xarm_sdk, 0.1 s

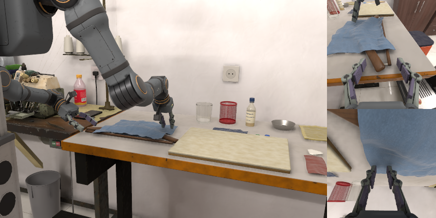R 547 -388 32, 52 -7 -85, 13 99 0, 28. L 461 -49 24, -19 -86 -47, -98 21 1, 82. Camera -687 -624 408, 95 20 -24, 21 -98 1
right.set_servo_cartesian([547.0, -387.7, 31.7, -179.9, 31.7, 172.8])
right.set_gripper_position(227)
left.set_servo_cartesian([460.8, -48.5, 23.6, 179.3, -62.2, -101.6])
left.set_gripper_position(656)

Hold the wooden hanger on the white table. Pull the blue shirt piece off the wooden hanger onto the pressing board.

right.set_servo_cartesian([546.8, -387.9, 22.5, -179.9, 31.8, 172.8])
left.set_servo_cartesian([460.5, -51.0, 16.6, 179.6, -62.0, -102.0])
left.set_gripper_position(479)
